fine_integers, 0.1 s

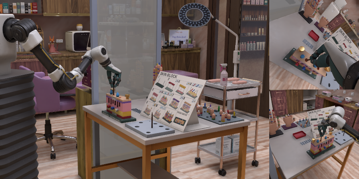R 500 -419 191, -6 -1 -100, 85 -53 -5, 0, tips 14 40 125, 23 50 126, 6 55 125, -10 40 64, -21 39 58. Base. Camera -1438 -1453 588, 89 41 -19, 42 -91 0
49960,-41850,19128,-27241,-15118,922,0,1413,4035,12489,2340,5002,12556,641,5535,12519,-1001,4000,6419,-2124,3926,5785,0,0,0

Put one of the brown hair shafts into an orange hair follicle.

49995,-41870,18246,-27244,-15122,909,0,1413,4135,12489,2340,5102,12556,639,5465,12484,-1014,4014,6493,-2055,3928,5860,12,4,2
